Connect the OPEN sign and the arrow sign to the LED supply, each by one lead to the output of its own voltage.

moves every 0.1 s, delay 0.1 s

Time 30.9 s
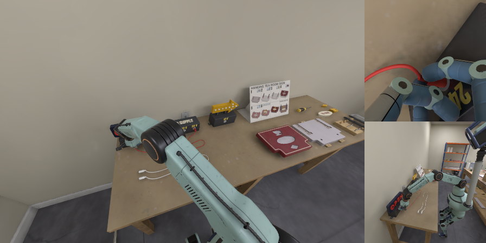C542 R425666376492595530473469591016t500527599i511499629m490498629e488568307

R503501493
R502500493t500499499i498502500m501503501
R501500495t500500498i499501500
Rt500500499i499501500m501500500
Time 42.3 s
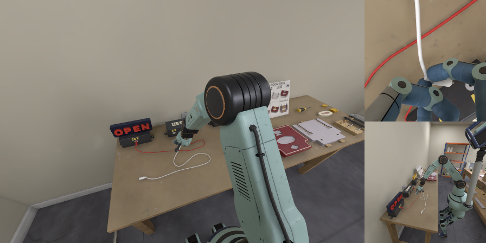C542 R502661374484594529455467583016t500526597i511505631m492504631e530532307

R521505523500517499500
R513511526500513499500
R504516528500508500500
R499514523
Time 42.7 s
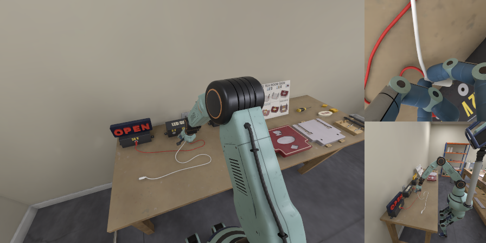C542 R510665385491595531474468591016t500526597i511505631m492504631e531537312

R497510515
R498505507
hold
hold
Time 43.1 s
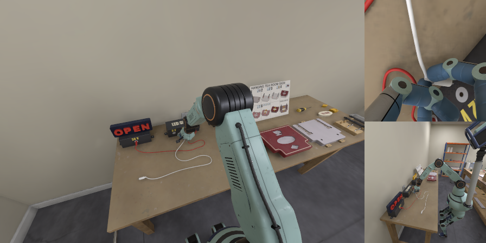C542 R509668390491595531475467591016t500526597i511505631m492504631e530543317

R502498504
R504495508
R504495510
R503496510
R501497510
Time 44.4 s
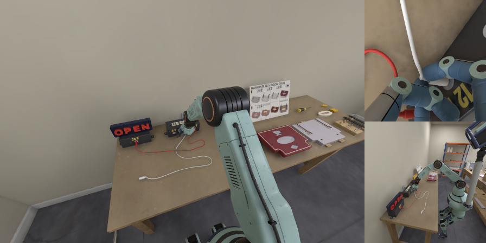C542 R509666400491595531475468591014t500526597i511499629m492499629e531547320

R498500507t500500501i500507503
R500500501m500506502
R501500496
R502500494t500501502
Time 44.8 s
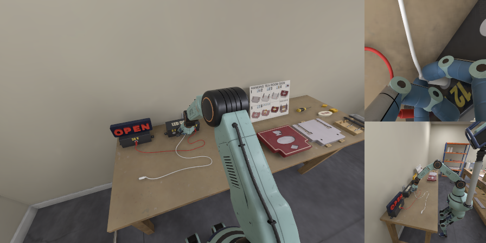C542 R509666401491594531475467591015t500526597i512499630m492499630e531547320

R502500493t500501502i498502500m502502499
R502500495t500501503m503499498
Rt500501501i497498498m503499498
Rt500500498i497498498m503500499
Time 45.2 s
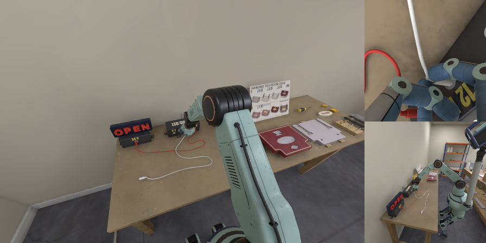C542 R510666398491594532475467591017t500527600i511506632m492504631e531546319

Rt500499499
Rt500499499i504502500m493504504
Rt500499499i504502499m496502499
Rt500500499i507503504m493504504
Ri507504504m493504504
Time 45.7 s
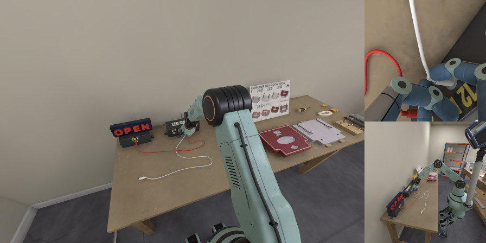C542 R510666398491595531475467591021t500527598i514507632m489506633e531545319

Rt500501501i506504504m494504504
Ri504503503m493505504
Rt500501502i501501502
Rt500500501i500500502
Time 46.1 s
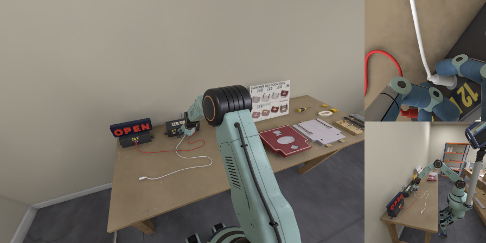C542 R510666398491594531475467591032t500527599i521512636m482510637e531545319

Rt500499499i500500502m499501502
Rt500499499m499501502
Rt500499499i501501502
Rt500500499i501501502m499501502
Ri502501502m499501502
R500499499t500491512i495497492m505497492
R502495494t500465531
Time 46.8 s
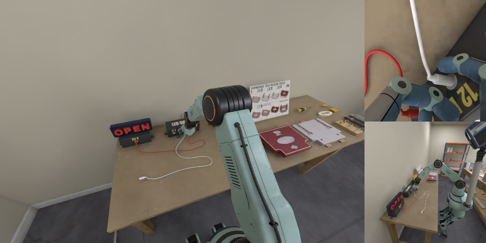C542 R510666398491594531475467591037t500527598i523513641m477514641e531545319

R503490487t500461529
R503482476500498500500t500470519
R500478467500494500500t500481509
R491483465500488500500t500490504
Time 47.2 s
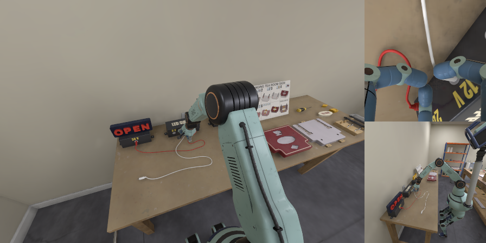C542 R511662392490594532474467591017t500490629i517510632m483510633e532540314

R481492469500484500500
R476498473500481500500
R475500476499481500500
R476500476499482500500
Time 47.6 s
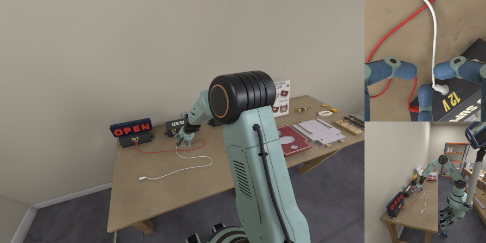C542 R504657378484594530455466582023t500480632i517510632m483510633e532532306

R475500476500482500500
R475500476500481500500
R475500477500481501500
R475501476499481501500
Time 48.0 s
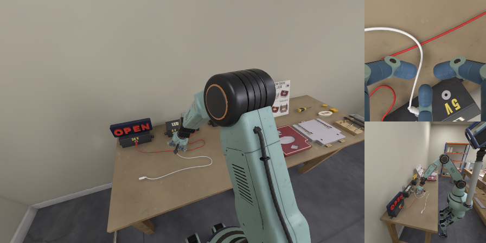C542 R493657367477594524433467567024t500480632i517510632m483510633e529530303

R475501476499481500500
R475500476500482500500
R475500476500482501500
R475500476500481501500
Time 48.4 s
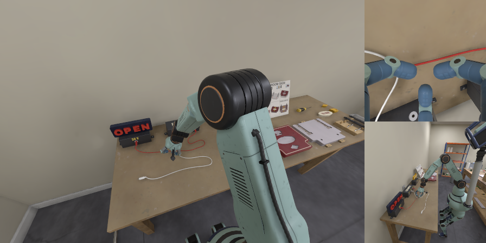C542 R482657357471594516418467546024t500480632i517510632m483510633e525529301

R476500477500481500500
R475500477500481500500
R475500477499482500500
R475500476499482500500
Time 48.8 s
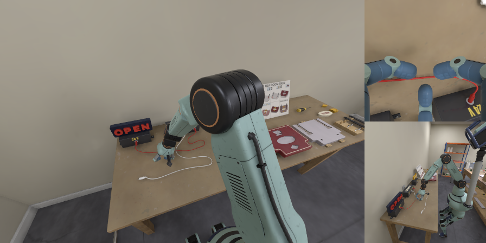C542 R471657346467594508408466520024t500480632i517510632m483510633e521529299

R476500476500481501500
R475500476500481501500
R475501476500482500500
R476501477500482500500
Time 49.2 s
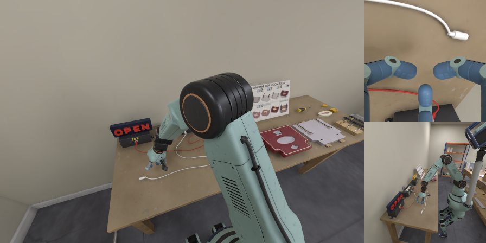C542 R460657335466594498406466494024t500480632i517510632m483510633e516530297

R478500479500484500500
R483499485500488501500
R489500490499492501500
R495500496499496500500
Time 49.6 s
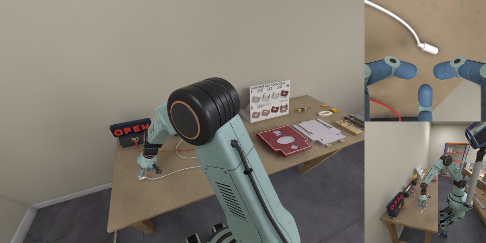C542 R451657326468594491410466472024t500480632i517510632m483510633e511531295

R499500499
hold
hold
Rt500506504
Rt500510506
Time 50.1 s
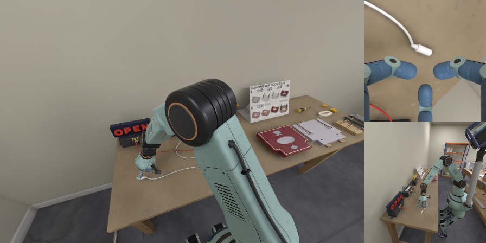C542 R449658325468594489411466469024t500480632i517510632m483510633e510532295

Rt500516497
Rt500522488
Rt500521486
Rt500519484
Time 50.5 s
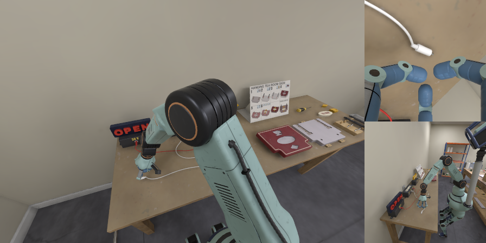C542 R449658325468594489411466469012t500497631i517510632m483510633e510532295

Rt500517483
Rt500516481
Rt500512485
hold
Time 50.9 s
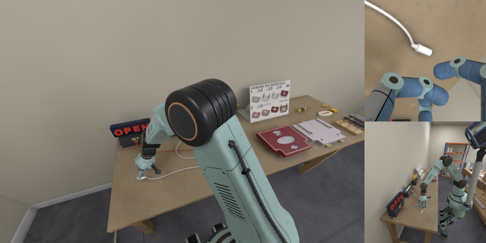C542 R449658325468594489411466469024t500521610i517510632m483510633e510532295

hold
R500505500500501500500t500500497
R501512500500502500500t500500498
R503522499500503500500t500501500
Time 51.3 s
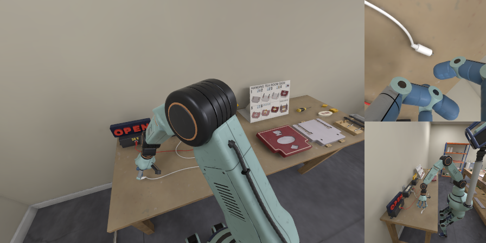C542 R449658325468594489411466470029t500528601i517510632m483510633e510532295

R503528499500505501500t500501501
R502528499
R502524499500502500500t500499499
R501518500
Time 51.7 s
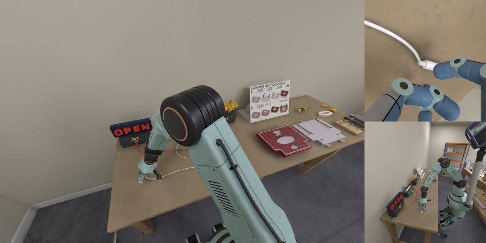C542 R450669325467594490410465474029t500528601i517510632m483510633e507538299

R500511500
R500505500t500499498
R500502500
Rt500500499
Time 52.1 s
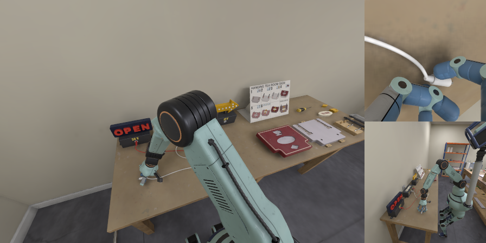C542 R451675325467594491409466475028t500527599i517510632m483510633e505541301

Rt500501501
Ri497498501m503498501
Rt500501502
Rt500500501i496498499m504497499
Rt500499499i495497498m505497498
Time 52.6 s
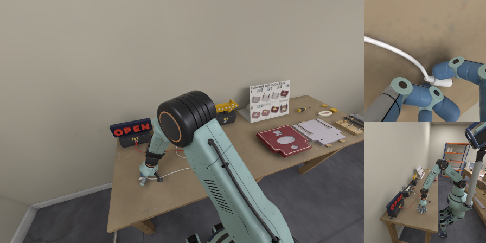C542 R451675325467594491409466475026t500528600i515509633m484509633e504541301

Rt500499499i495497497m505497497
Rt500499499i495497498m505497498
Rt500500498i495497498m505497498
Rt500500499i495498499m505498499
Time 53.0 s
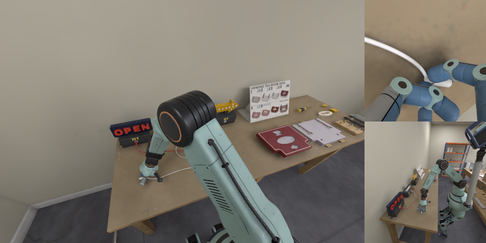C542 R451675325467594491409466475018t500527599i510506631m489506631e505541301

Ri495499498m506498498
Rt500500501i494499497
Rm505499497
Rt500501502
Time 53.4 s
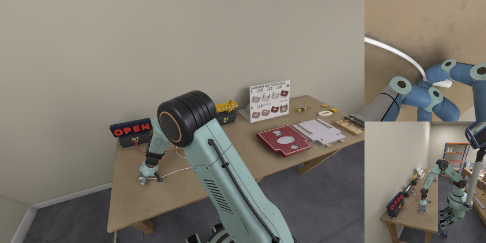C542 R451675325467594491409466475016t500527598i509504631m490504632e504541301

hold
R500499500
R500492500
R501484500
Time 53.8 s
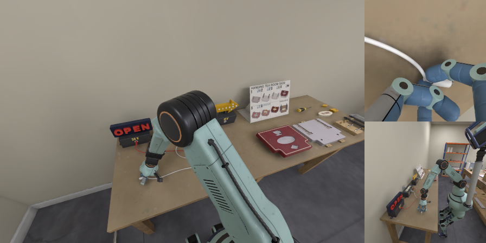C542 R451675325467594491409466475016t500528600i509504631m490504632e505541301

R505472502500501500500
R511466506500504500500
R524473514500508500500
R537486520500511499500
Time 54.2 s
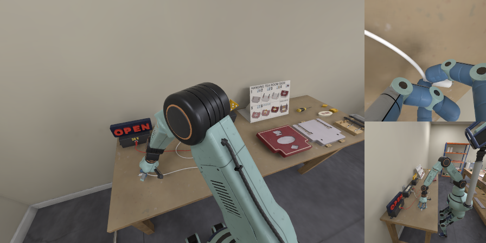C542 R453663326466594492409465478016t500528600i509504631m491504632e510534297

R543495525500513499500
R546499526500514500500
R545501525500514500500
R545501526500514499500
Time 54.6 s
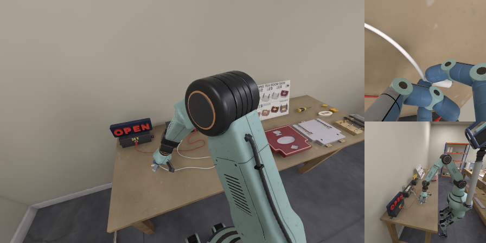C542 R471660336466594498406465496016t500528600i509504631m491504632e521529298

R546500527500515499500
R546500525500514499500
R546501526500514499500
R545501526500514499500
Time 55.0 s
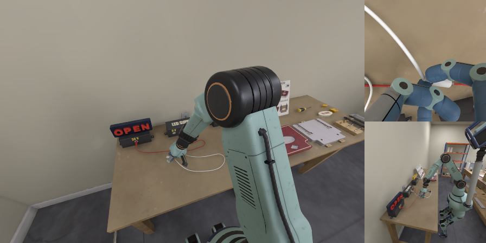C542 R491660348466594506407466516016t500528600i509504631m491504632e530528301

R545501525500514499500
R545501525500515499500
R546500526500515499500
R546500527500514499500
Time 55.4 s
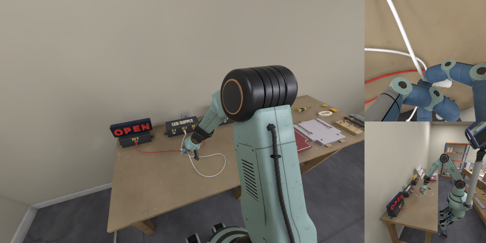C542 R511660359469594512413466536016t500528600i509504631m491504632e539528305

R545501526500514499500
R546501526500515499500
R545500525500514499500
R546500526500514499500
